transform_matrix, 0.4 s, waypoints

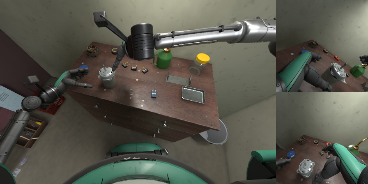R 486 60 200, 15 51 -85, 97 -26 1, 96, tips 15 -8 124, 21 102 126, 4 103 125, -13 102 122, -27 100 105. L 473 225 101, 32 -87 -38, -94 -35 0, 96, tips 15 9 124, 21 -102 125, 4 -102 125, -12 -102 121, -28 -101 104. Camera 138 -3 499, 52 -3 -85, -5 -100 1
right matrix: 0.210 0.966 0.148 0.486 0.819 -0.256 0.513 0.060 0.534 0.014 -0.845 0.200; gripper: 0.096; thumb: 0.015 -0.008 0.124; index: 0.021 0.102 0.126; middle: 0.004 0.103 0.125; ring: -0.013 0.102 0.122; little: -0.027 0.100 0.105
left matrix: 0.130 -0.937 0.325 0.473 -0.353 -0.350 -0.868 0.225 0.927 -0.002 -0.376 0.101; gripper: 0.096; thumb: 0.015 0.009 0.124; index: 0.021 -0.102 0.125; middle: 0.004 -0.102 0.125; ring: -0.012 -0.102 0.121; little: -0.028 -0.101 0.104

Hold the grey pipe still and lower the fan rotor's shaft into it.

right matrix: 0.210 0.966 0.148 0.487 0.819 -0.256 0.513 0.060 0.534 0.014 -0.845 0.199; gripper: 0.095; thumb: 0.016 -0.008 0.124; little: -0.028 0.100 0.105
left matrix: 0.129 -0.937 0.324 0.473 -0.352 -0.349 -0.869 0.227 0.927 -0.002 -0.375 0.103; thumb: 0.015 0.009 0.125; ring: -0.012 -0.103 0.121
